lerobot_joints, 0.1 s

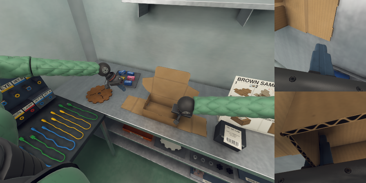R joints 86 38 -114 123 47 -73 101, 656 -87 25, 41 -3 -91, 7 100 0, 3. L joints 89 70 -109 113 102 -43 24, 699 329 89, 19 -52 -83, 20 85 -49, 0. Torso joints 663. Base. Camera 140 30 658, 69 24 -69, 33 -95 0
{"right_j1.pos": 86.2, "right_j2.pos": 38.0, "right_j3.pos": -113.6, "right_j4.pos": 122.7, "right_j5.pos": 47.1, "right_j6.pos": -72.6, "right_j7.pos": 100.7, "right_grip.pos": 2, "left_j1.pos": 89.3, "left_j2.pos": 70.0, "left_j3.pos": -109.1, "left_j4.pos": 112.9, "left_j5.pos": 102.3, "left_j6.pos": -42.8, "left_j7.pos": 24.1, "left_grip.pos": 0, "t1.pos": 663.4, "forward.pos": 0.0, "left.pos": 0.0, "turn_left.pos": 0.0}

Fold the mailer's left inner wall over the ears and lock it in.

{"right_j1.pos": 85.8, "right_j2.pos": 37.9, "right_j3.pos": -113.9, "right_j4.pos": 122.7, "right_j5.pos": 45.6, "right_j6.pos": -72.5, "right_j7.pos": 101.3, "right_grip.pos": 0, "left_j1.pos": 89.4, "left_j2.pos": 70.0, "left_j3.pos": -109.1, "left_j4.pos": 113.0, "left_j5.pos": 102.0, "left_j6.pos": -42.8, "left_j7.pos": 24.4, "left_grip.pos": 0, "t1.pos": 662.9, "forward.pos": 0.0, "left.pos": 0.0, "turn_left.pos": 0.0}
